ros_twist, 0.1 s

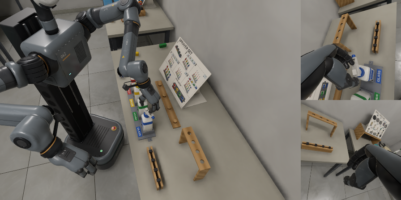R 470 -469 1084, 0 0 -100, 100 0 0, 28, tips 16 24 123, 26 69 124, 6 69 124, -13 40 66. L 558 -83 991, -25 6 -97, -94 21 25, 36, tips 17 -20 124, 26 -73 125, 6 -73 125, -13 -40 67. Base. Camera 763 -617 1720, -21 61 -76, 94 33 0

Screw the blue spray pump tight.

right_twist: {linear: {x: 0.000, y: 0.000, z: 0.000}, angular: {x: 0.00, y: 0.00, z: 0.00}}
right_gripper: {position: 0.028}
right_thumb: {thumb_x: 0.000, thumb_y: 0.000, thumb_z: 0.000}
right_index: {index_x: 0.000, index_y: 0.000, index_z: 0.000}
right_middle: {middle_x: 0.000, middle_y: 0.000, middle_z: 0.000}
right_ring: {ring_x: 0.000, ring_y: 0.000, ring_z: 0.000}
left_twist: {linear: {x: 0.005, y: -0.003, z: -0.003}, angular: {x: -0.08, y: -0.02, z: 1.91}}
left_gripper: {position: 0.037}
left_thumb: {thumb_x: 0.000, thumb_y: 0.000, thumb_z: 0.000}
left_index: {index_x: 0.000, index_y: 0.000, index_z: 0.000}
left_middle: {middle_x: 0.000, middle_y: 0.000, middle_z: 0.000}
left_ring: {ring_x: 0.000, ring_y: 0.000, ring_z: 0.000}
cmd_vel: {linear: {x: 0.000, y: 0.000}, angular: {z: 0.00}}
